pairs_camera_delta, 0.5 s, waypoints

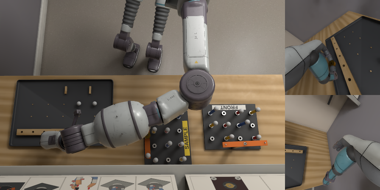R -649 -84 889, -1 27 96, -47 85 -24, 119, tips 21 -14 152, 30 130 154, 6 130 155. L -345 193 1104, 0 26 96, 100 -6 2, 10, tips 25 -35 133, 26 -78 136, 9 -54 84. Camera 1154, 0 -27 -96

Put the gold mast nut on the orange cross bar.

R: position x=+0 y=+0 z=+0 index index_x=+0 index_y=+0 index_z=+0 middle middle_x=+0 middle_y=+0 middle_z=+0 | L: position x=+1 y=+0 z=-2 rotation rx=+0.0 ry=-0.1 rz=-0.5 grip=-3 thumb thumb_x=+0 thumb_y=-2 thumb_z=+0 index index_x=+1 index_y=+3 index_z=-2 middle middle_x=+0 middle_y=+0 middle_z=+1
